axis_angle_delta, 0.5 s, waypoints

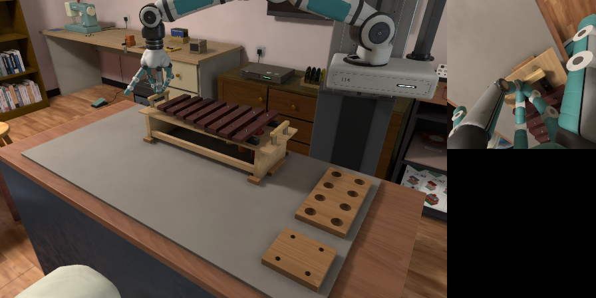R 324 -676 173, 1 -2 -100, 23 97 -2, 0, tips 0 -10 147, 113 -36 129, 6 3 146, -6 4 146, -113 -36 129. Base. Camera 1286 -53 571, -81 -31 -50, -36 93 0

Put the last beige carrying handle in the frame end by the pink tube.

position: 0.1 0.1 -1.0; rotation: 0.86 0.51 0.02 0.7; gripper: 2.3; thumb: 0.0 0.1 0.0; index: 0.0 0.0 0.0; middle: -0.6 2.2 0.5; ring: 0.1 1.9 0.6; little: 0.0 0.0 0.0
base: 0.0 0.0 0.0
